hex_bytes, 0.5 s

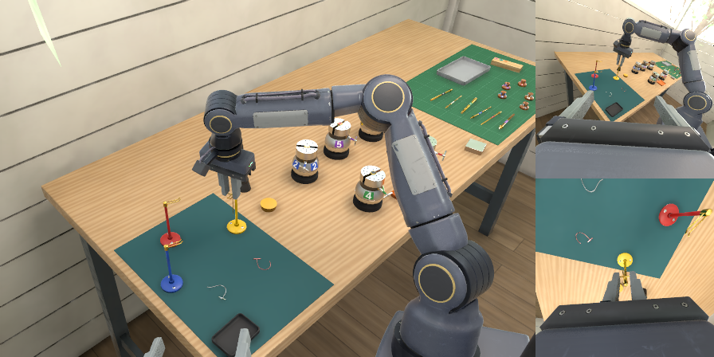R -68 744 859, 4 99 10, -90 0 44, 17. L -77 597 375, 9 28 96, 97 -23 -2, 110. Camera 880, 1 63 77, 100 -2 0

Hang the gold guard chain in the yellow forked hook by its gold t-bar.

7FB7F883580D7F97FFE06800800800800800800000
